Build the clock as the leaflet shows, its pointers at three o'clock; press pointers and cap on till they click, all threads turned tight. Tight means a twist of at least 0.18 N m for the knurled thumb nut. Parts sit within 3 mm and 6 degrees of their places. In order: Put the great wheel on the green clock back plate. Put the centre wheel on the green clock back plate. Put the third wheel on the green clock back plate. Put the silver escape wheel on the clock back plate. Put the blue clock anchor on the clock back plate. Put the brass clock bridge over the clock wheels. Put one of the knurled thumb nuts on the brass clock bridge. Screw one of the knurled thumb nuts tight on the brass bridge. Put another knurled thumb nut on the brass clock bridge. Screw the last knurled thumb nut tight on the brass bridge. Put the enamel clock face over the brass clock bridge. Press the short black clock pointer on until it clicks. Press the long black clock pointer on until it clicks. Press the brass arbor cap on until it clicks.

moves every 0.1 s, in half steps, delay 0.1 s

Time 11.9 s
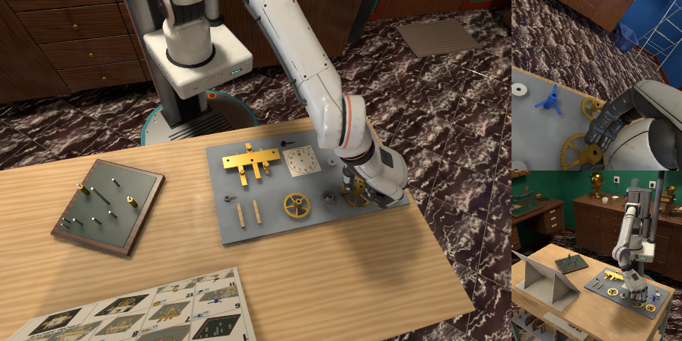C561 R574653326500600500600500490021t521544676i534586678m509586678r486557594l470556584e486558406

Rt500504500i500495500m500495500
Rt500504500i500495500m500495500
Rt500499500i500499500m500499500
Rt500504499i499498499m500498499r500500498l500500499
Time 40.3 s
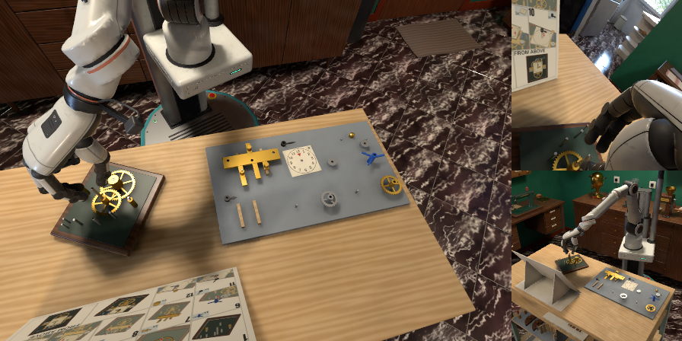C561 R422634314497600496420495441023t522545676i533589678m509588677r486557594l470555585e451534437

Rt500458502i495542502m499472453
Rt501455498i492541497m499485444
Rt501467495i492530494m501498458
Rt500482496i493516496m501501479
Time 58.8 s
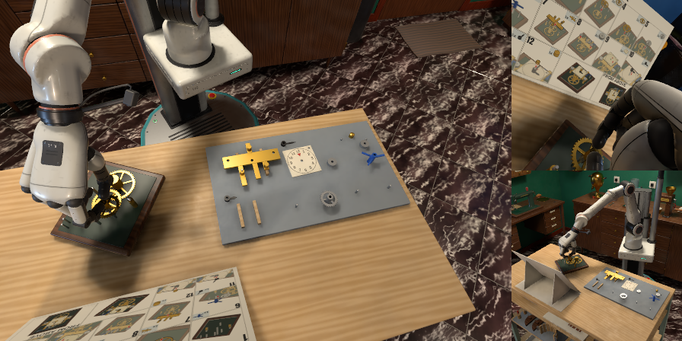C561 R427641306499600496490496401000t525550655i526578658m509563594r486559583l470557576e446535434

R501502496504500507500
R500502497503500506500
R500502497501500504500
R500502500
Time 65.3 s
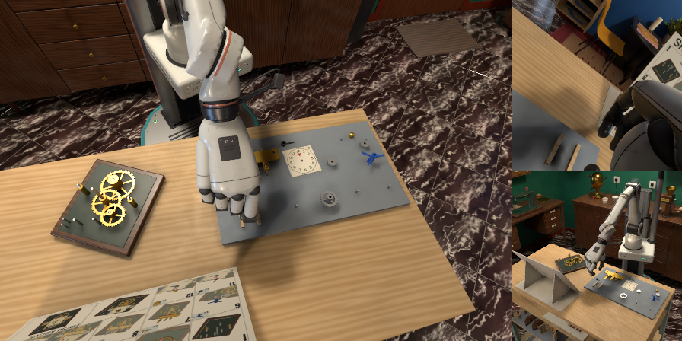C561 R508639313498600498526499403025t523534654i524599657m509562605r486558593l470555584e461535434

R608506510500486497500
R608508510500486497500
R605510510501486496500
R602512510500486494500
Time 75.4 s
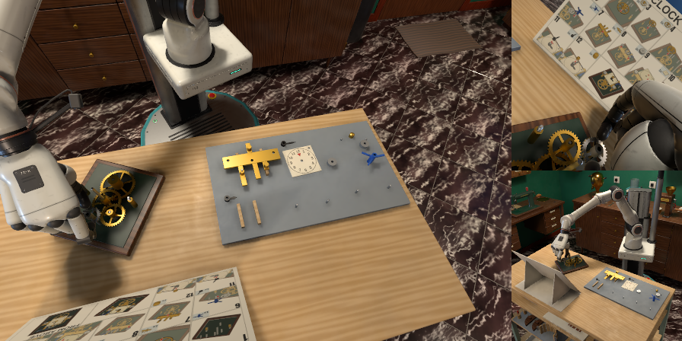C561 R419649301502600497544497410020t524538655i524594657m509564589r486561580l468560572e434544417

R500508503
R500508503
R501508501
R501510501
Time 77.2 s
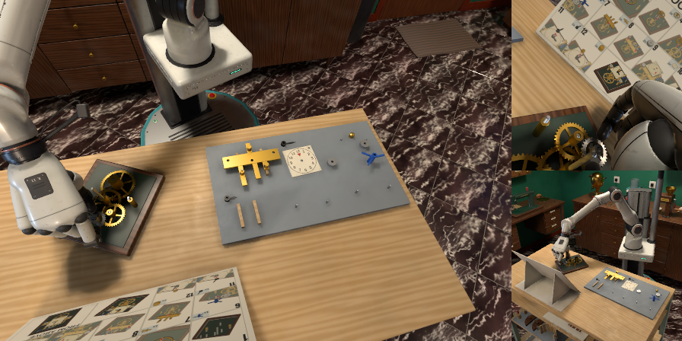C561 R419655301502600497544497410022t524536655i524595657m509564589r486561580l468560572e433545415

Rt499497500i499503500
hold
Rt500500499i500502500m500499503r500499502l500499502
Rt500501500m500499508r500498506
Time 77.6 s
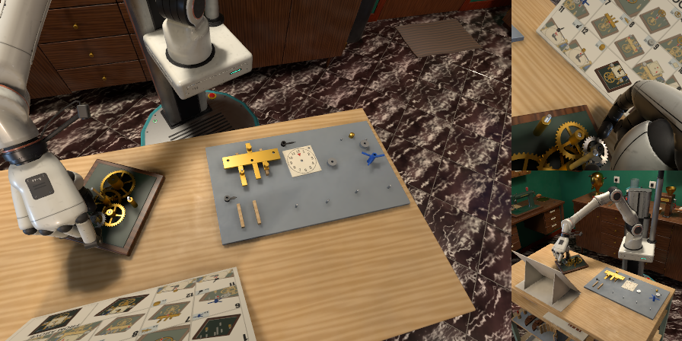C561 R419655301502600497544497410026t523534655i524598657m509564589r486561580l468560572e433545415

Rm500498510r500498505l501497507
Rm500499510r500498509l502496506
Rm500500507l501498507
Rm500501505r500499506l501500505
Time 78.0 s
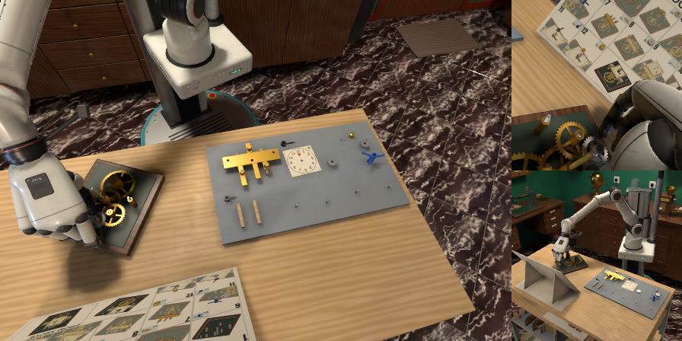C561 R419655301502600497544497410024t523535655i524599657m509561603r486557590l469555581e433545415

Rl501500503
Rm500500501r500500502l501500502
R501484501
R501460501l500500501
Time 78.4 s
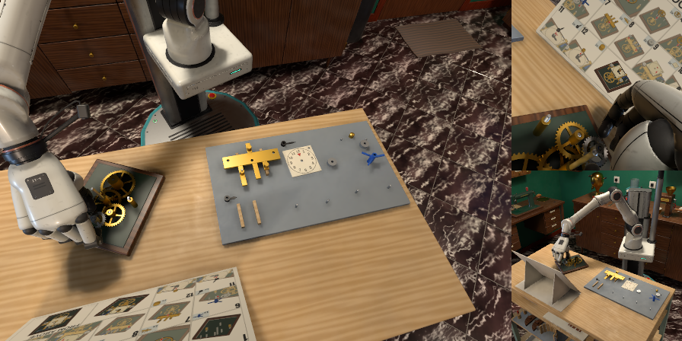C561 R419654301502600497544497410024t523535655i524599657m509562605r486557593l470555584e433545416

R503432503
R506410503
R526406508500496500500t501506500i500494500
R561420518500490500500i501489500
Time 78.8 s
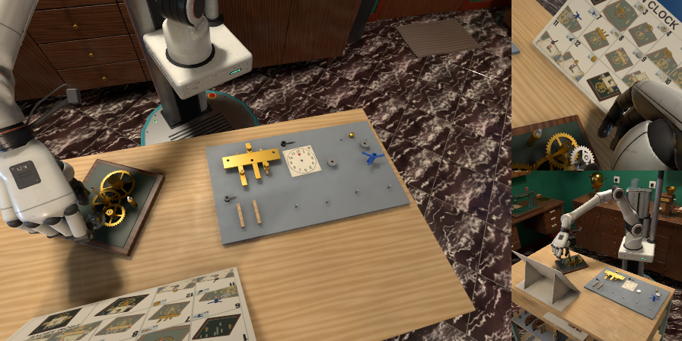C561 R420640301502600497545496411024t523535655i524598657m509562605r486557594l470555585e436541422

R589442526503486500500i501494500
R602458527503486500500i501495500
R605470527501484499500t500501500
R608476530500484500500t500502500
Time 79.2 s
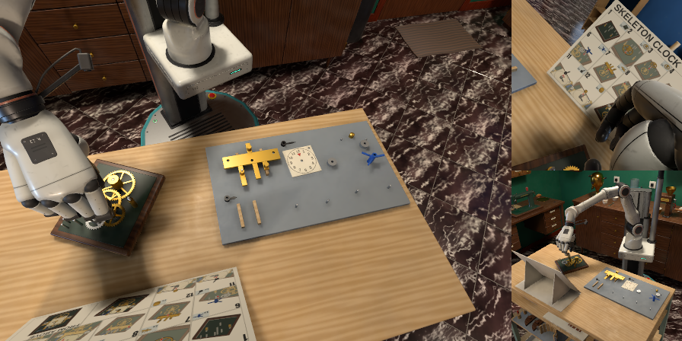C561 R442628307502600497554497416013t524541655i525589657m509562605r486557594l470555585e443537430

R606482531501484499500t501504500
R608486530500484497500t500501499i500498499
R609488528500482497500t500502499i500496498m500500498r500500498l500501498
R606488528501484499500t500499500i500500499m500500501r499500500l501500500
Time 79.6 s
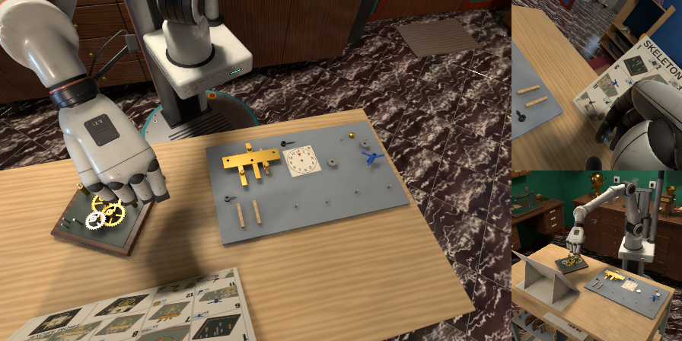C561 R465624313502600497564497423009t524544654i525586656m509562604r486557593l470556584e449534436

R608492530501484499500t500502500r500500501
R606494528500484497500l500500501
R608496530500484497500
R608496530500484497500
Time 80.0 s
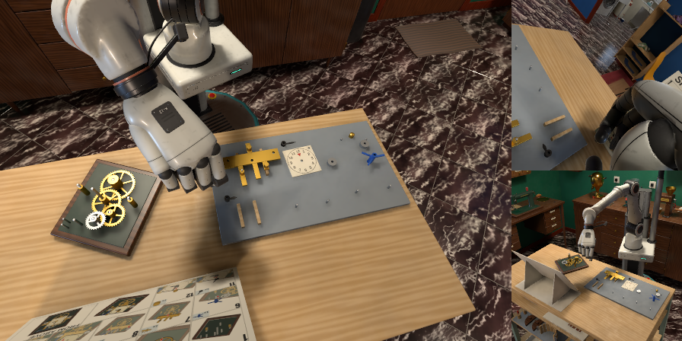C561 R488623320502600498573497431008t524545654i525588656m509562606r486557594l470556585e453533440

R609498531500484497500
R609500528500484497500
R608502530500484497500
R609504528500484497500
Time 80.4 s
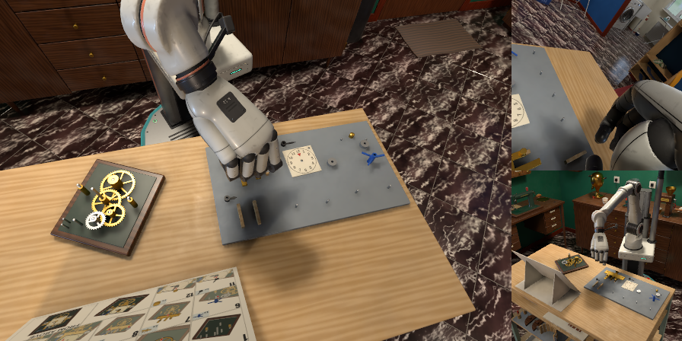C561 R512623326502600498581497441008t524545654i525588656m509562606r486557594l469556585e456533440

R606504528500484497500
R608506530500484497500
R608508530499484496500
R606512528499484496500
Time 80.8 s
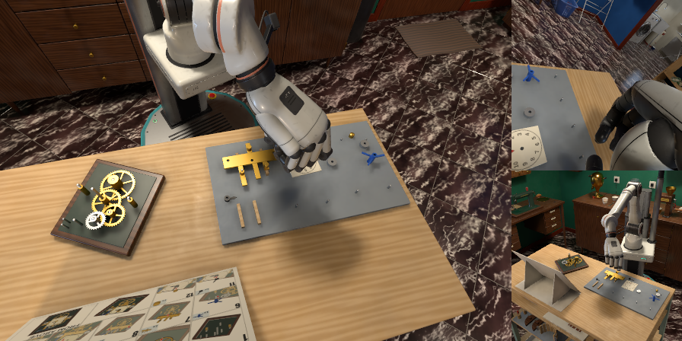C561 R532625332502600498586497449008t524545654i525588656m509562606r486557594l469556585e462535437

R606514528500484497500
R604516528500484497500
R602518527499484496500
R605522527499484496500
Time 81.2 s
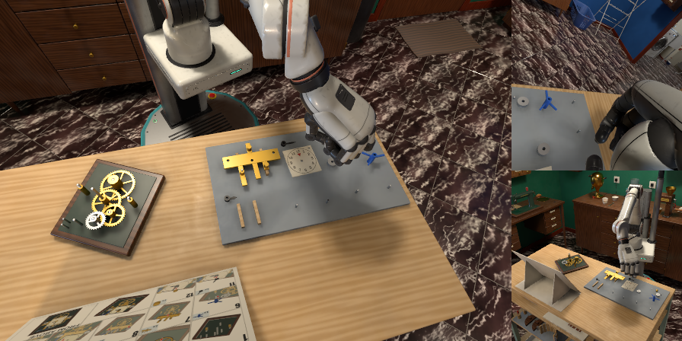C561 R558629339503600499592497462008t524545654i525588656m509562606r486557594l469556585e470538431

R602528527500486497500
R599536527500486497500
R589542523499486496500
R574548519499488496500
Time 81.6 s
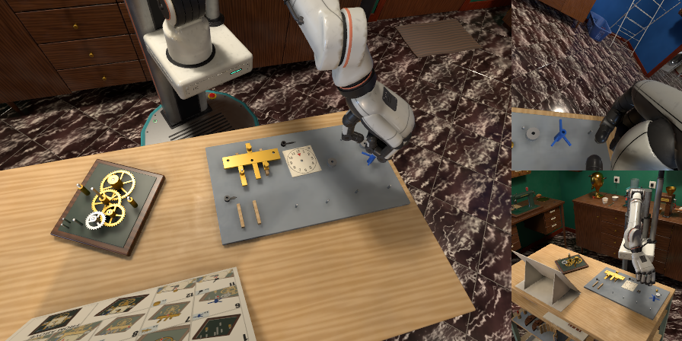C561 R580636345503600499596497473008t524545654i525588656m509562606r486557594l469556585e480543425

R551548514
R528544508500496497500
R511530503
R501514499
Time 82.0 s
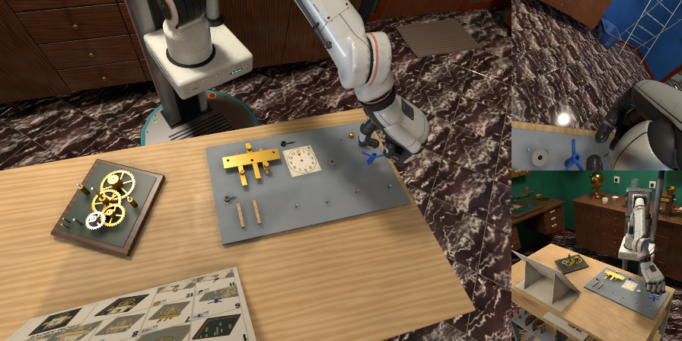C561 R588645347503600499597497477008t524546654i525588656m509562606r486557594l469556585e486547422

hold
R497498500
hold
hold
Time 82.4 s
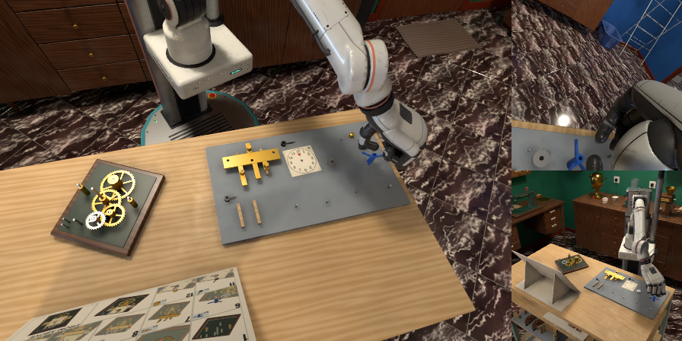C561 R588646347504600499597496476008t524546654i525588656m509562606r486557594l469556585e486547422

R497498500
R496498499
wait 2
R497498500
hold
R497500503
R499508507
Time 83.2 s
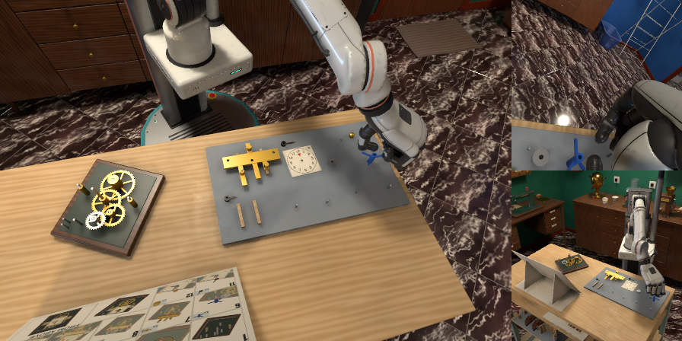C561 R588646347504600499597496476008t524546654i525588656m509562606r486557594l469556585e486547421

R499518510
R500522508
R499522507
R499518504
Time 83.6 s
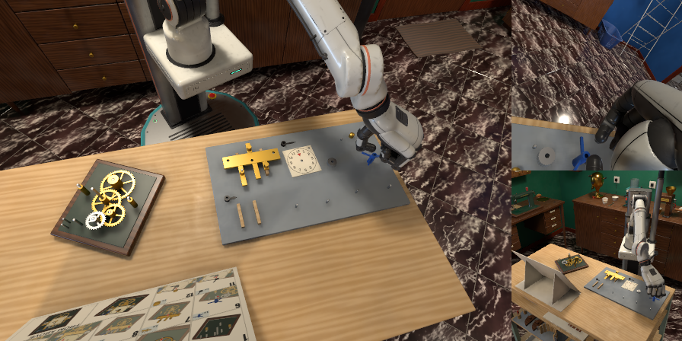C561 R588651349504600499597496476008t524546654i525588656m509562606r486557594l469556585e487548421

R497516503t500502500i500498500
R499510501t500505500i500496500
R497504500i500496500
Ri500495500
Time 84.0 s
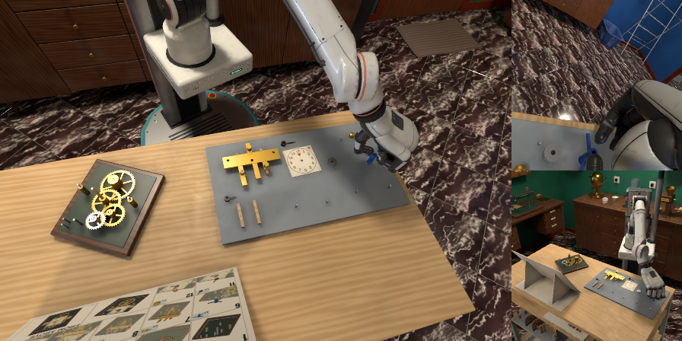C561 R588654349504600499597496476003t524550654i525585656m509562606r486557594l469556585e487548421

R497498500t500502500i501495500
Rt500502500i501495500
Rt500503500i501495500
Rt500503500i500495500
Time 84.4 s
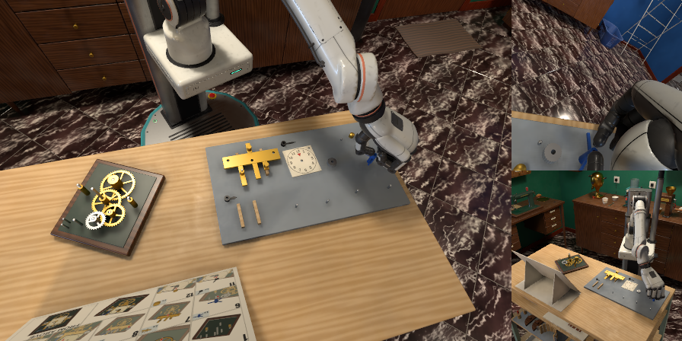C561 R588654349504600499597496476000t524552654i526580657m509562606r486557594l469556585e487548421

Rt500499500i500499500
Rt500502499i500498498m500500498r500500498l501500499
Rt501504498i501496497m500499495r500500496l501500496
Rt501506497i501495497r500500496
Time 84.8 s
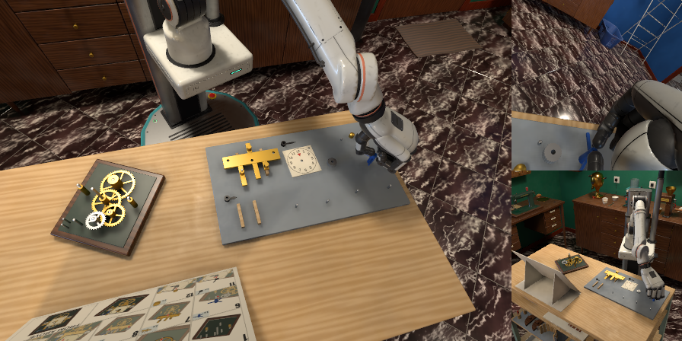C561 R588654349504600499597496476000t524551655i526579657m509562603r486557592l470556583e487548421

Rm500500495r500500496l501501496
Rt501507497i501494497m500500495r500500496l501501496
Rm500500496r500500496
R499496501m500500496r499501496l500501497
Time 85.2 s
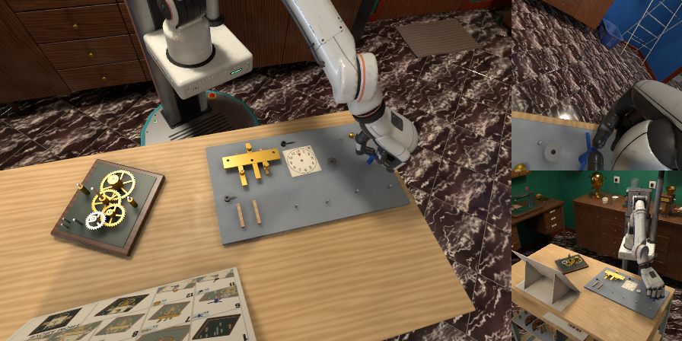C561 R588654349504600499597496476000t524552655i526579657m509561597r486557587l470557578e487548421

R499488501m500500496r499501496l500501497
R499474501m500500496r500501496l500501497
R497454500m500501496r500501497l500501497
R493438499499504499500
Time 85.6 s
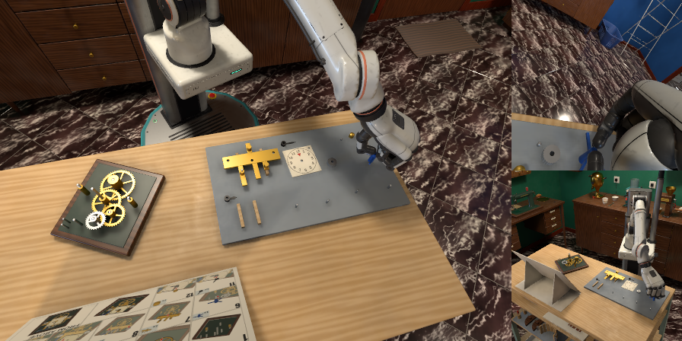C561 R588649349504600499597496476000t524552655i526579657m509562591r486558582l469558574e486547422

R466426492500518500500m500502498r499502498l500501498
R433428485501534501500
R405440477500548500500
R388460475500558500500m500501499r500502499
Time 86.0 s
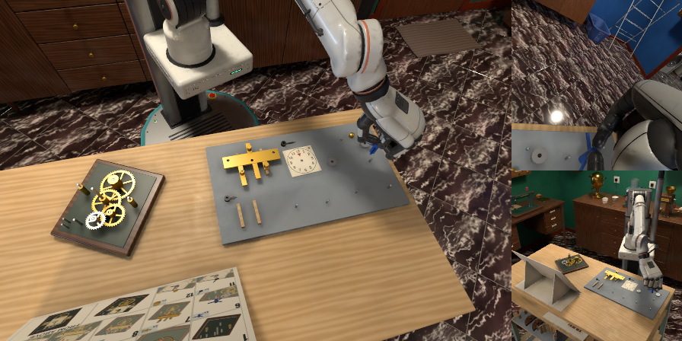C561 R579636346504600498591495459000t524552655i526579657m509563590r486560580l469559572e476539431

R388474475501558501500
R392480473500556503500
R395484473499556504500
R394486474499556504500
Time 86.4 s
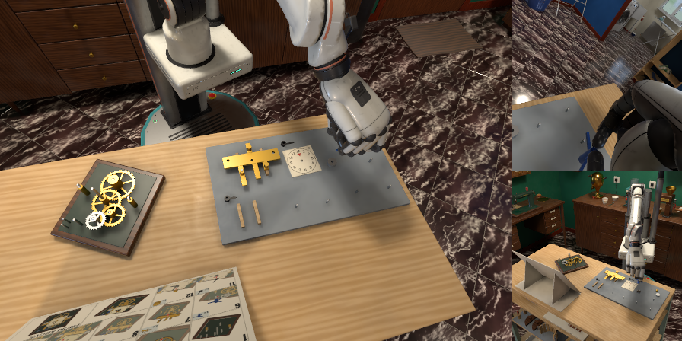C561 R553630340505600497562495422000t524552655i526579657m509564589r486561579l469559572e465534441

R391488474499556504500
R387490473500558506500
R382490472501562504500
R381492470500564506500
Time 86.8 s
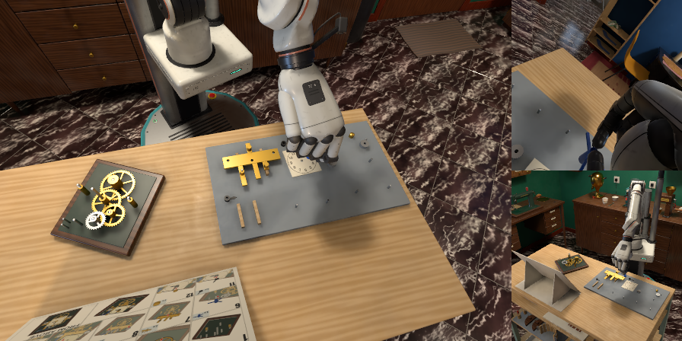C561 R532628334504600497528496404000t524552655i526579657m509564589r486561579l469559572e459532448

R381492470500564506500
R379494469500564506500
R378496470500564506500
R378498470500566506500
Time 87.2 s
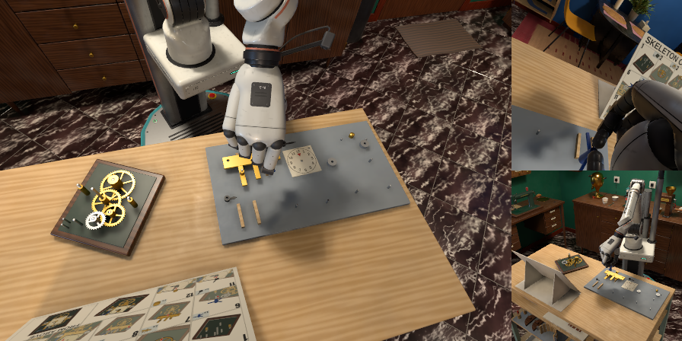C561 R503627327501600496476497403000t524552655i526579657m509564589r486561579l469559572e458532448

R378498470501566504500
R379500469501564504500
R381502470501564504500
R381502470501564504500
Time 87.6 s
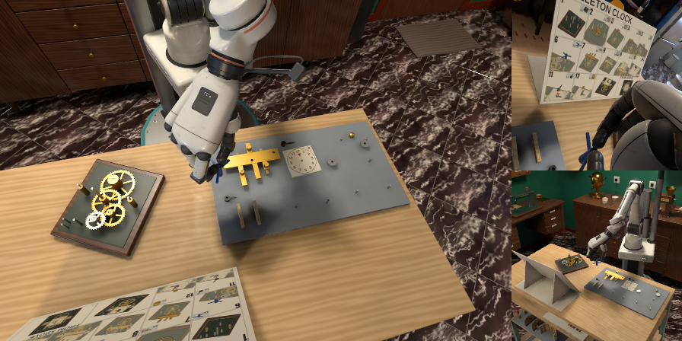C561 R478626320500600497433498426000t524552655i526579657m509564589r486561579l469559572e459533442

R381504470501564504500
R378504470501564504500
R378506470501564504500
R382508472501562504500
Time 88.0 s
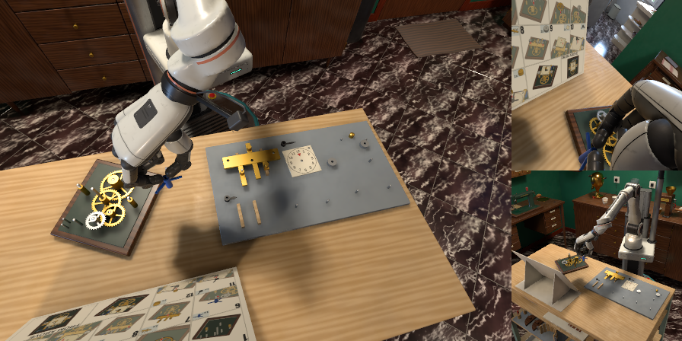C561 R452627313498600498407498464000t524552655i526579657m509564589r486561579l469559572e459537428

R382510472501564504500
R381512473500564503500
R381516473501562501500
R384520473501560501500
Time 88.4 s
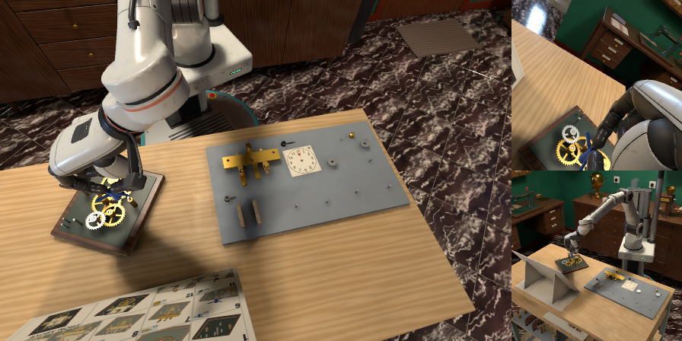C561 R430629307497600499400497505000t524552655i526579657m509564589r486561579l469559572e455547410

R398528476501554501500
R423538481501542501500
R452544489501526501500
R480544497
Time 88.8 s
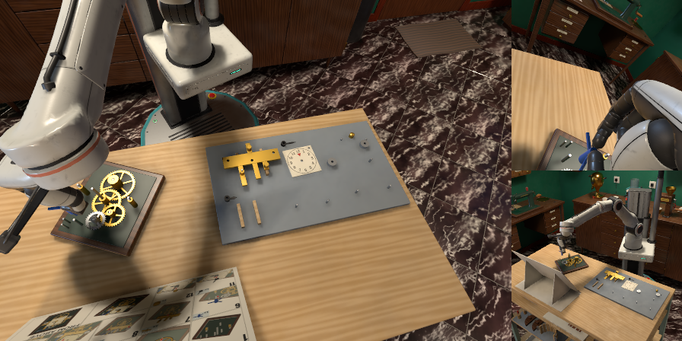C561 R410637302498600502409497541000t524552655i526579657m509564589r486561579l469559572e448560394

R497532503
R501514504
R500502503499500501500
hold
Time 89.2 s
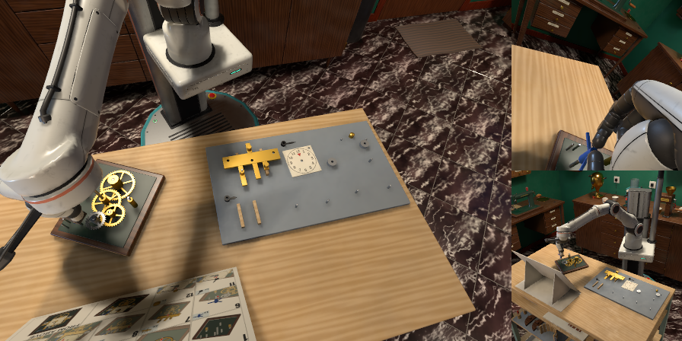C561 R409641302497600502409496542000t524552655i526579657m509564589r486561579l469559572e448561393

hold
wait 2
R503496503
R504496504
hold
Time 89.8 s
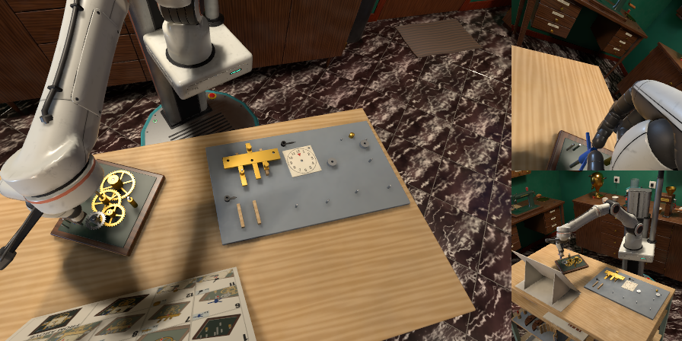C561 R409641302497600502409496542000t524552655i526579657m509564589r486561579l469559572e448561393

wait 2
R500498503
R497500503499500501500
R497502503
R500502503499500501500
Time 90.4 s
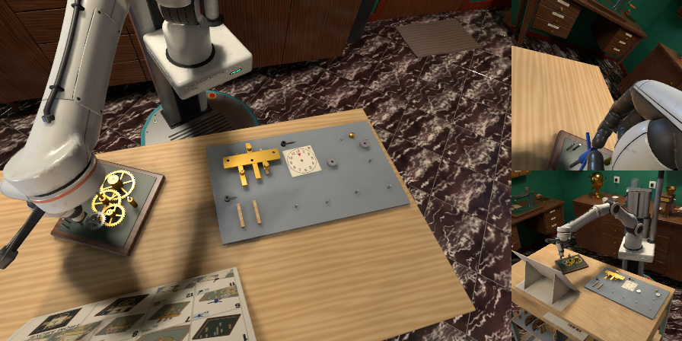C561 R409642302496600501409496542000t524552655i526579657m509564589r486561579l469559572e448561394

R500502503
R500502503
hold
R501500501
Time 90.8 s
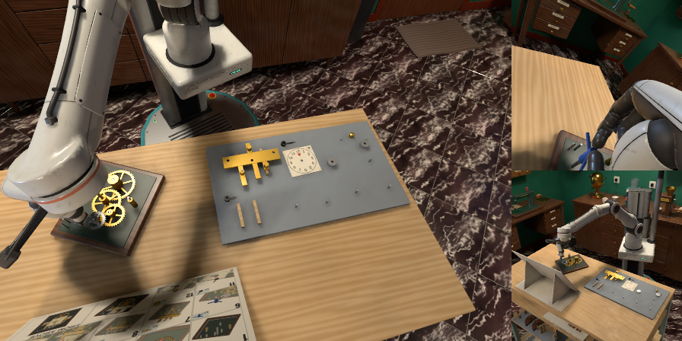C561 R409643302496600501409496542000t524552655i526579657m509564589r486561579l469559572e448560394

hold
R501500501
R500500503
R500502503
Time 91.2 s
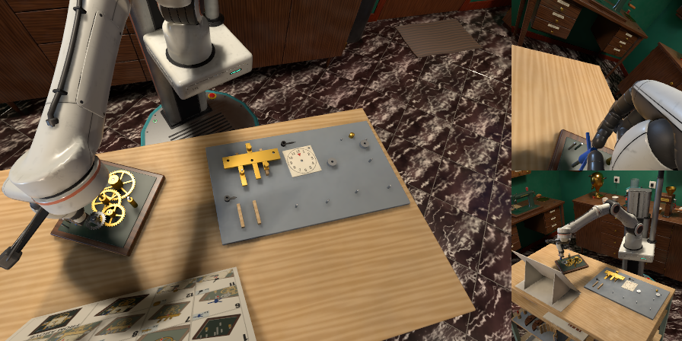C561 R409643302496600501409496542000t524552655i526579657m509564589r486561579l469559572e448561393

R500504503
R500506503
R500508503
R500510503
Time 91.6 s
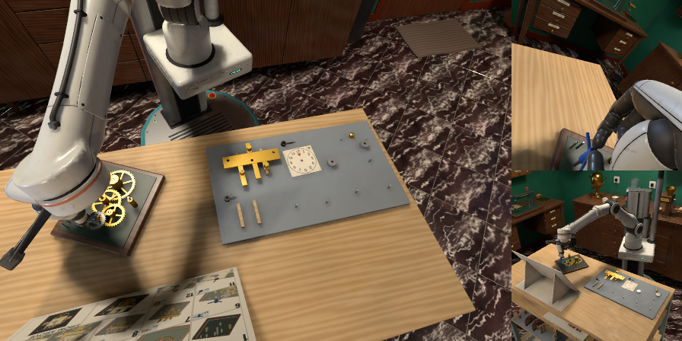C561 R409645302496600501409496542000t524552655i526579657m509564589r486561579l469559572e448561393

R500510503
R500508503
R500508503
R500508503
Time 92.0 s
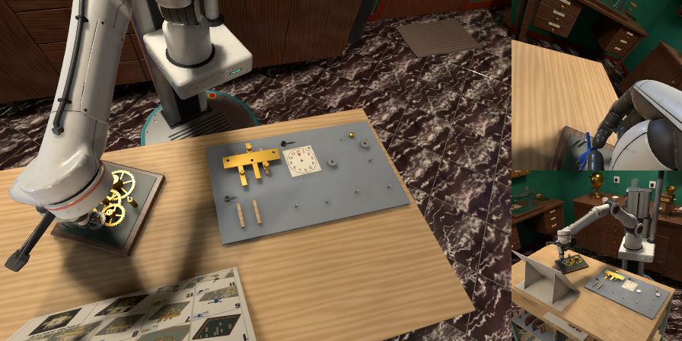C561 R409648302496600501409496542000t524552655i526579657m509564589r486561579l469559572e448562393

R500508503
R500506503
R500504503
hold
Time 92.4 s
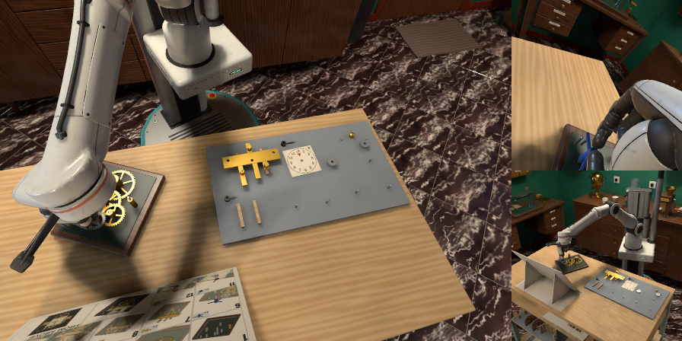C561 R409650302496600501409496542000t524552655i526579657m509564589r486561579l469559572e448562392

hold
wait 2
R500496503500498500500
R500500503500496500500
R500504503
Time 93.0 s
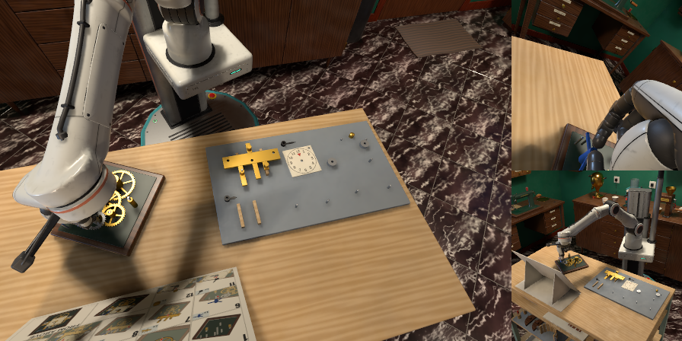C561 R409650302496600501409496540000t524552655i526579657m509564589r486561579l469559572e448562393

R500506503
R500506503
R500504503
R500502503
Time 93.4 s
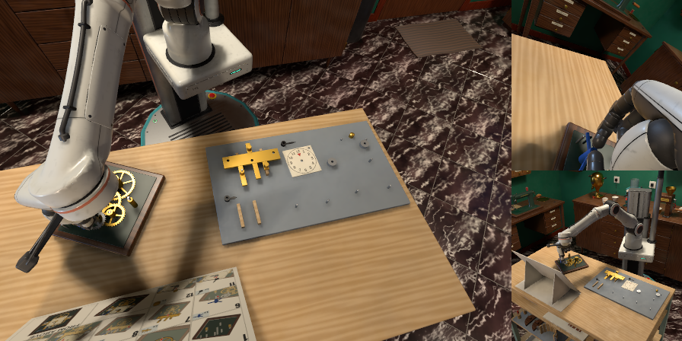C561 R409651302496600501409496540000t524552655i526579657m509564589r486561579l469559572e448562392

R500500503
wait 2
Rt500504498i500497498
Rt500501500i500499500
Rt500499500i500501500
Rt500498500i500502500
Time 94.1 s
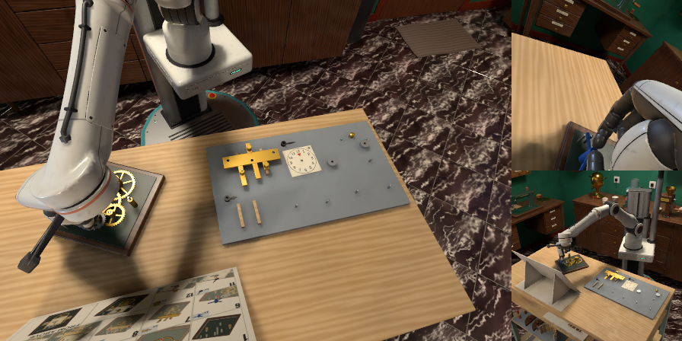C561 R409652302496600501409496540000t524552655i526579657m509564589r486561579l469559572e448562392

Rt500497500i500503500
Rt500494500i499508500m500498506r500498505l501498505
Rt500496500m500497510l500498504
Rm500497511r500497509l501498508
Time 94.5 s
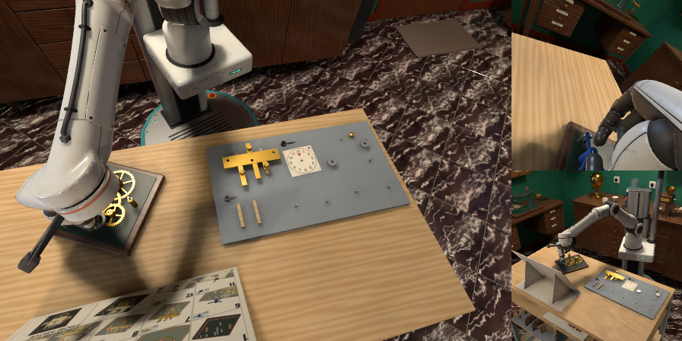C561 R409652302496600501409496540007t524546655i525586657m509562595r486559584l469557575e448562392

Rm500500509r500499506l501499504
Rm500501506r500501505l500500502
Rr500500503l500500502
Rr500500503
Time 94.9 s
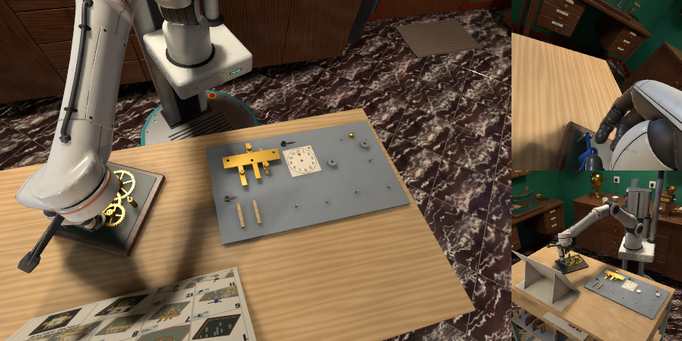C561 R409652302496600501409496540008t524546655i525588657m509562604r486558591l469556581e448562392

Rm499500501r500499502l501500502
Rr500499502l501500502
Rm500500501l500500502
R500492503
R500480503l500499501
